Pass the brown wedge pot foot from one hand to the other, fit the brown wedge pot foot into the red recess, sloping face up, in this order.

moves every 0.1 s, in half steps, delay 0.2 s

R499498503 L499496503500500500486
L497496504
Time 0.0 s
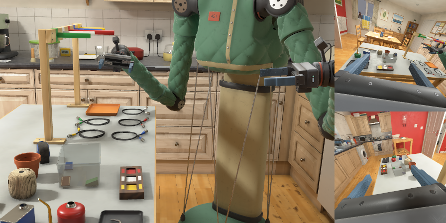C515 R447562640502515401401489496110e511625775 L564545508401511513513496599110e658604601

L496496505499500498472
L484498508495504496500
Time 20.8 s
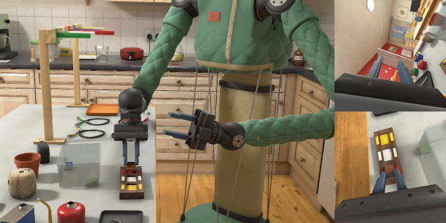C515 R473625541506584446401500488025e467606695 L501580513409473467474596494042e667583580

R499498503502502499500
R499502503
R499502503
R499504503
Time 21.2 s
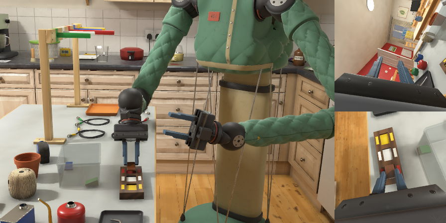C515 R473625541506584446401500489025e467606694 L501580513409473467474596494042e667583580

R499504503
R499504503
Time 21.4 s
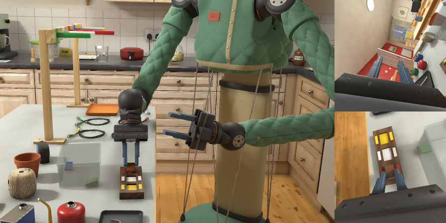C515 R473626541506584446401500489025e467606695 L501580513409473467474596494042e667583580

R501504502
R501504502
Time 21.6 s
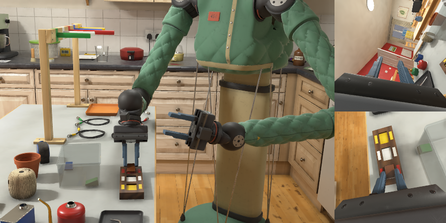C515 R473627541506584446401500489025e467606695 L501580513409473467474596494042e667583580

hold
R499500503
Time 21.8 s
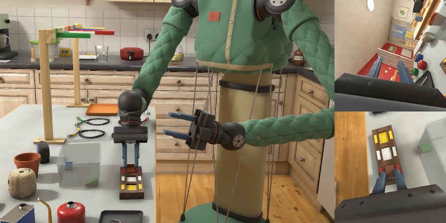C515 R473627541506584446401500489025e467607695 L501580513409473467474596494042e667583580

hold
hold
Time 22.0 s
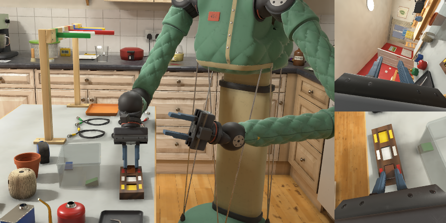C515 R473628541506584446401500489025e467607695 L501580513409473467474596494042e667583580

hold
hold
R501498502
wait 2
R501498502500500500515
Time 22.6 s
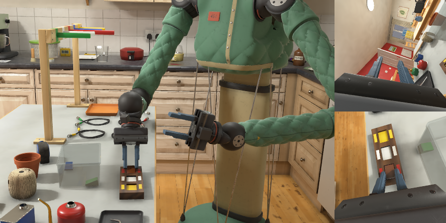C515 R473628541506584446401500489025e467607695 L501580513409473467474596494042e667583580

hold
hold
hold
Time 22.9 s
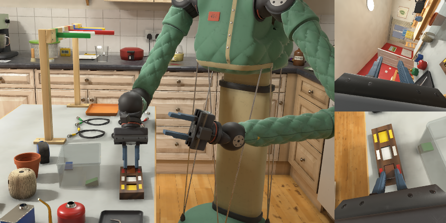C515 R473628541506584446401500489033e467607695 L501580513409473467474596494042e667583580

hold
hold
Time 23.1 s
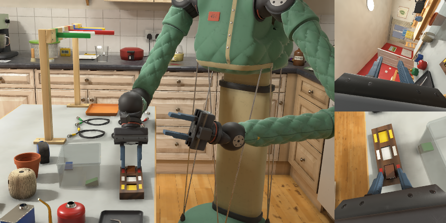C515 R473628541506584446401500489040e467607695 L501580513409473467474596494042e667583580

R499496503
R500492504
R500476509
R499454514e495496491 L500496504
R496434518e493492490
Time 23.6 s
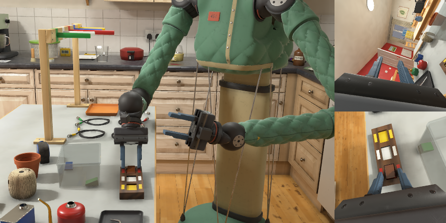C515 R473627541506584446401500489040e467607695 L501581513409473467474596494042e667583580

R497426520e488490490
R497424520e484486488
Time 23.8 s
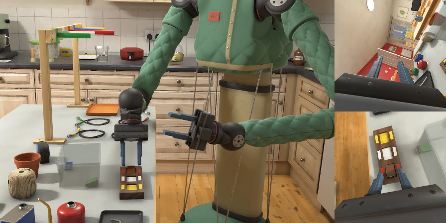C515 R473622543506584446401500489040e466606695 L501581513409473467474596494042e667584580

R498430522e484486488
R498446517e489488488
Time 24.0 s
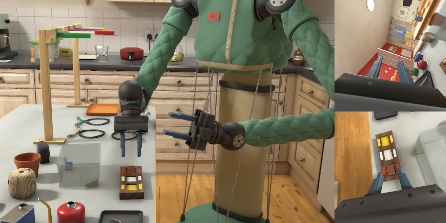C515 R473614544506584446401500489040e464605695 L501580513409473467474596494042e667584580

R498466510
R500482504
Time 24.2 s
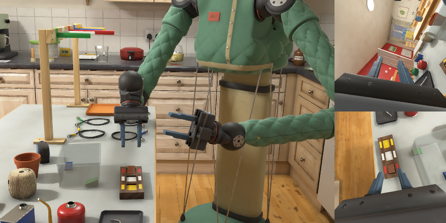C515 R473608546506584446401500489040e463604695 L501580513409473467474596494042e667583580

hold
hold
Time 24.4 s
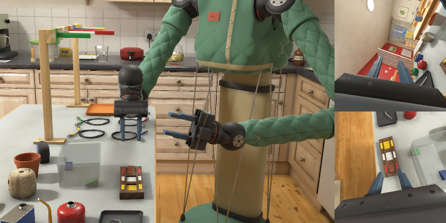C515 R472605547506584446401500489040e462604694 L501581513409473467474596494042e667583580

hold
hold
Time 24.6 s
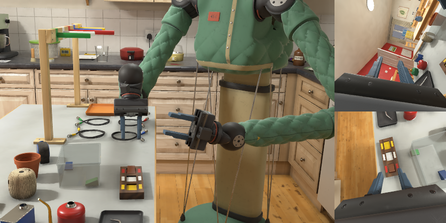C515 R472605547506584446401500489040e462604694 L501581513409473467474596494042e667583580

hold
hold
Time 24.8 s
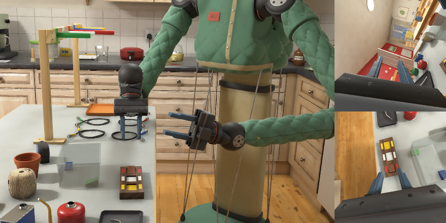C515 R472605547506584446401500489040e462604694 L501581513409473467474596494042e667583580

hold
hold
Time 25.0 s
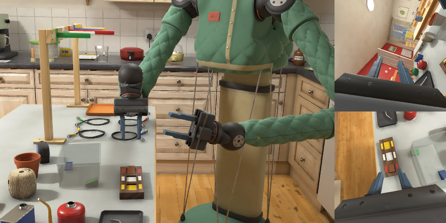C515 R472605547506584446401500489040e462604694 L501580513409473467474596494042e667583580

hold
hold
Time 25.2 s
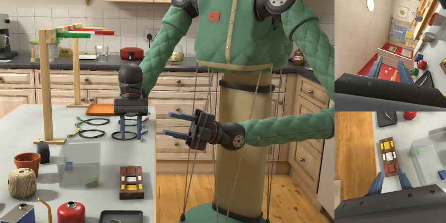C515 R472605547506584446401500489040e462604694 L501581513409473467474596494042e667583580

hold
hold
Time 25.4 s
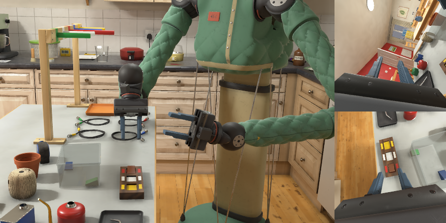C515 R472605547506584446401500489040e462604694 L501581513409473467474596494042e667583580

done
